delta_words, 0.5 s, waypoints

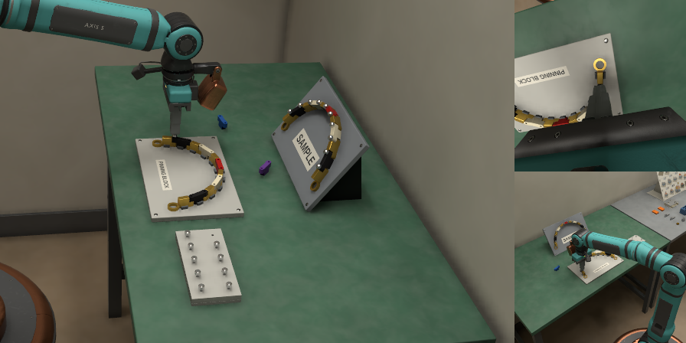R -98 969 1676, 0 100 0, -22 0 97, 0. Camera 1027, 5 54 84, 100 -9 0

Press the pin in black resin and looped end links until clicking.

R down 15 tipaway 0
